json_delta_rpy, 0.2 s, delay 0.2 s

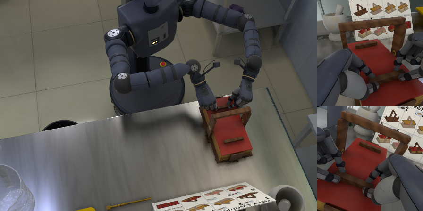R 638 -44 938, 33 25 -91, 90 -38 22, 2, tips 15 36 124, 16 59 125, 7 45 62, -10 43 56, -22 42 50. L 668 23 938, -9 -64 -76, -89 39 -22, 3, tips 16 -33 125, 16 -57 126, 7 -45 62, -10 -43 55, -22 -42 51. Base. Camera 1131 -735 2396, -39 29 -87, 58 82 1

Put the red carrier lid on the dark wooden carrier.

{"right": {"grip": 0.06, "thumb": {"thumb_x": 0.5, "thumb_y": -3.0, "thumb_z": 0.1}, "index": {"index_x": 0.3, "index_y": 3.7, "index_z": 0.3}}, "left": {"grip": 0.08, "thumb": {"thumb_x": -0.3, "thumb_y": 3.3, "thumb_z": 0.2}, "index": {"index_x": -0.6, "index_y": -2.9, "index_z": 0.2}}}
